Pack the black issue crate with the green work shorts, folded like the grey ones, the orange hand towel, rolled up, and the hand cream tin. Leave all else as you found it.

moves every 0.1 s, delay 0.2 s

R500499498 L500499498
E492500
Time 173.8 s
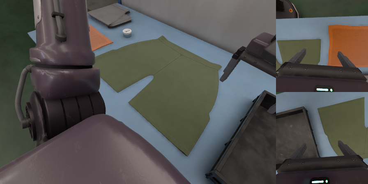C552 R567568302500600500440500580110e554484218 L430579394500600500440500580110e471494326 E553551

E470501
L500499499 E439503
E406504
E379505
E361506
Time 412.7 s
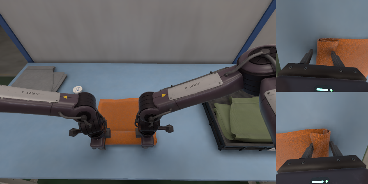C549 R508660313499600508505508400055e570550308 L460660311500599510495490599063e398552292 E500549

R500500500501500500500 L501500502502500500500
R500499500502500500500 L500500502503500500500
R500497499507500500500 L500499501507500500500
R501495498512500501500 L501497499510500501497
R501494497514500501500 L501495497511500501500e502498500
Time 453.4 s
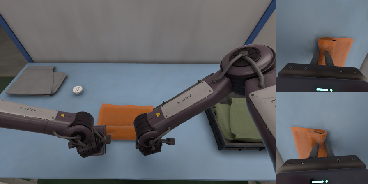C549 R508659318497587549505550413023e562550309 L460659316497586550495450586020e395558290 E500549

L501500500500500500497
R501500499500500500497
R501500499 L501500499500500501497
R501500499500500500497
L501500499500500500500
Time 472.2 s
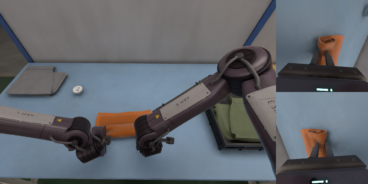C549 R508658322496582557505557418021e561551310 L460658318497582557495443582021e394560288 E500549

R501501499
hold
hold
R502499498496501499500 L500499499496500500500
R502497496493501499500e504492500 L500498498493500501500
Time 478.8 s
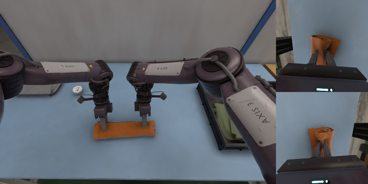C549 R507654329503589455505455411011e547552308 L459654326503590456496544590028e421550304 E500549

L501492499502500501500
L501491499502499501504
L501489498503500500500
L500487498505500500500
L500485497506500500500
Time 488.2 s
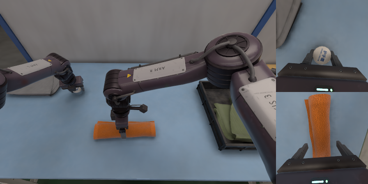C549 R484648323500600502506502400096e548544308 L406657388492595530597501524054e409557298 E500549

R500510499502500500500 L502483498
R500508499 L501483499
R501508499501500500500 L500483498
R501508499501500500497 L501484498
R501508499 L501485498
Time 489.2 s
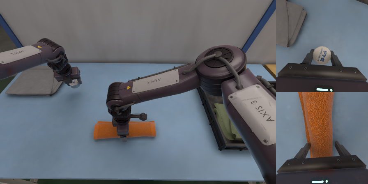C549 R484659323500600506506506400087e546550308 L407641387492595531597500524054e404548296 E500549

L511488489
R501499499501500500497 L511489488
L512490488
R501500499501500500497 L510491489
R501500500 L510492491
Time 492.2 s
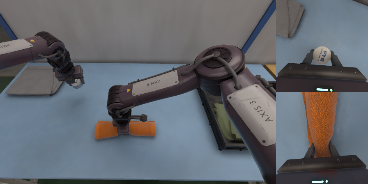C549 R484660326499599514506514401044e546550308 L417632378492595530597501524054e398541291 E500549

hold
R501499499500500500497
hold
R501500500500500500497
hold
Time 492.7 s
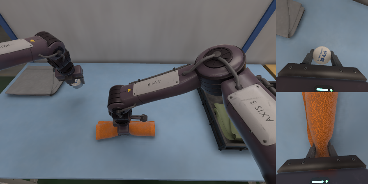C549 R484660326499599514506514401036e546550308 L417632378492595530597501524054e398541291 E500549

R501500499500500500497
hold
R501499499500500500497
hold
hold
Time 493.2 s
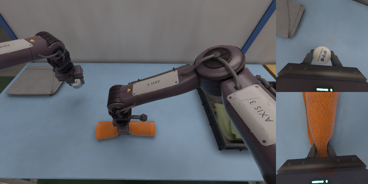C549 R484660326499599514506514401032e546550308 L417632378492595530597501524054e398541291 E500549

hold
R501500500
hold
R501499500
R501499500
hold
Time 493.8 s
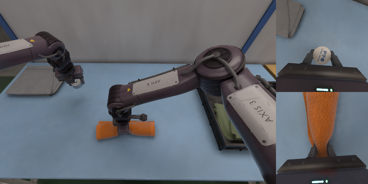C549 R484660327499599514506514401030e546550308 L417632378492595530597501524054e398541291 E500549

hold
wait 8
R501498499
R501496499
R501493499
R501491498
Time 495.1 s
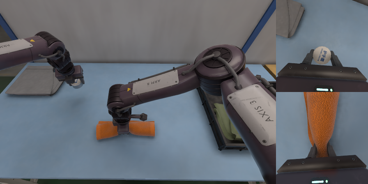C549 R484659327499599514506514401030e546550308 L417632378492595530597501524054e398541291 E500549

R501489497501501500497
R501487497501501500496
R501486497500500500508
R501486498499500500497
R501486497
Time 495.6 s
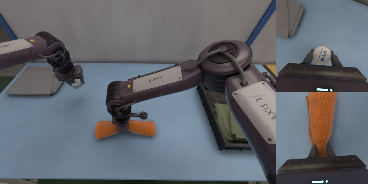C549 R484654326499599515505515401028e547547308 L417632378492595530597501524054e398541291 E500549

R501486497
R501486497500500500508
R501486497500500500508e501491499
R501486497e501491499
R501487498e501493499
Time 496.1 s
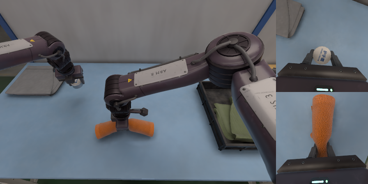C549 R484647325499599514505514401027e549543308 L417632378492595530597501524054e398541291 E500549

R501489498500500500508e500494499
R501491497
R501492498500500500508
R501494499
hold
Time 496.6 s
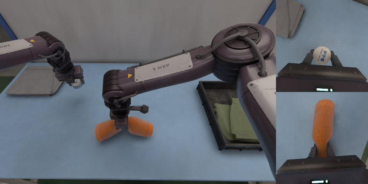C549 R484641324499599514505514401027e550539307 L417632378492595530597501524054e398541291 E500549

hold
hold
hold
hold
R501499498
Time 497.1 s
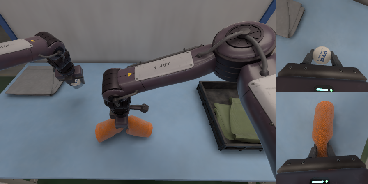C549 R484640325499599514505514401027e550538307 L417632378492595530597501524054e398541291 E500549

hold
hold
hold
hold
R501497499
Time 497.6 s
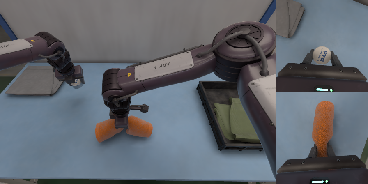C549 R484640324499599514505514401027e550538307 L417632378492595530597501524054e398541291 E500549

R501495499
R501493499
R501492499
R501490499
R501489498
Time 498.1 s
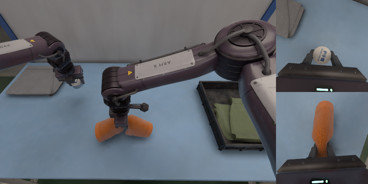C549 R484638325499599514505514401027e550537307 L417632378492595530597501524054e398541291 E500549

R501489498
R501489499
R501490499
R501491499
R501493499
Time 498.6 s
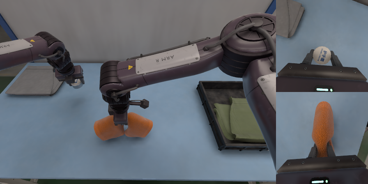C549 R484633325499599514505514401027e552534307 L417632378492595530597501524054e398541291 E500549

R501495499
R501497498
hold
hold
hold
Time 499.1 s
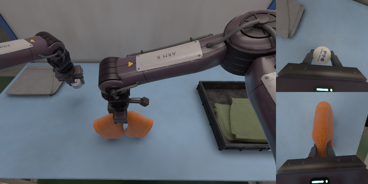C549 R484630324499599514505514401027e552533306 L417632378492595530597501524054e398541291 E500549

hold
hold
R501499499
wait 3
R503497499500499500500 L502498498
R504494499 L503498498
R505492499500498500500 L504498497
R506491498500497500500 L504498497
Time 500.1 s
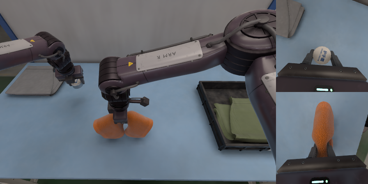C549 R484630324499599514506514401027e552533306 L417632378492595530597501524054e398541291 E500549

R506489498500497500500 L504498497500501500500
R507487499500497500500 L505498496
R508486499500496500500 L506498495500501500500
R509485499500496500500e510489496 L507498495
R511483499500495500500 L508498496501501500500
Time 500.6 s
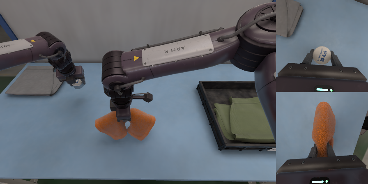C549 R487625324498599514511514402027e556530305 L419632377492595530597500523054e398541290 E500549

R512483498500494500500 L508497495
R512483498500494500500 L508497495500502500500
R513484499500494500500 L509497495
R515488499500493500500 L509497494500501500500
R516491499500492500500 L510497494500502500500
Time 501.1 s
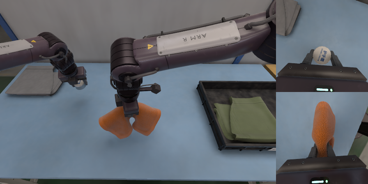C549 R492616324497599514521514403027e563523303 L422631375493595531598500521054e397540290 E500549

R516493499500490500500 L510498494
R516494499500489500500 L510498494500501500500
R516494499500489500500 L510498494500502500500
R516494500500489500500 L509497494
R516495500500489500500 L509497493500501500500
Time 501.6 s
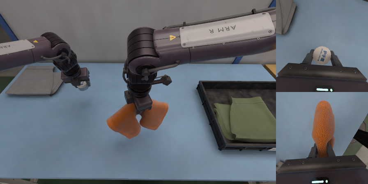C549 R500611325495599513537514408027e573521300 L427631373494595531598500518054e397540290 E500549

R517496499500489500500e516495492 L510498493500502500500
R517496499500488500500 L509498494
R517495499500488500500 L509497494500501500500
R517495500500489500500 L510497494500502500500
R517496500500489500500 L510497494
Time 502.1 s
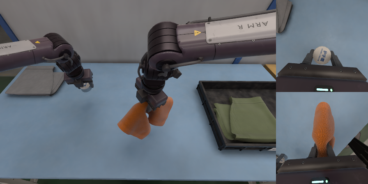C549 R508609325492599512557514419026e582518296 L432630370495595531599500515054e397539289 E500549

R518496500500489500500 L510498494500502501500
R518496500500489500508 L510498494
R518496500500489500500 L510497494500502500500
R518497500500488500500 L509497494
R518497500500488500500 L509497494500501500500
